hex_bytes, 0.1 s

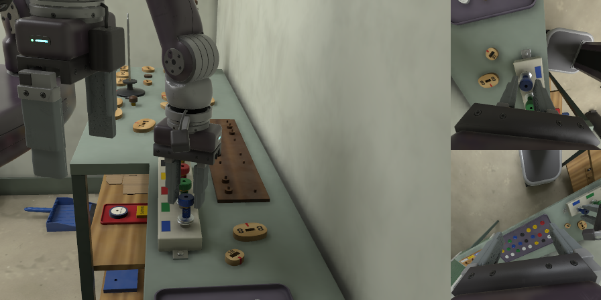R -136 178 422, 0 100 0, 20 0 98, 94. L -44 361 653, -1 100 0, -97 -1 24, 33. Base. Camera 442, 2 39 92, 100 -5 0

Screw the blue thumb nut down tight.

800800800800800800000800800800800803560A6B800800800
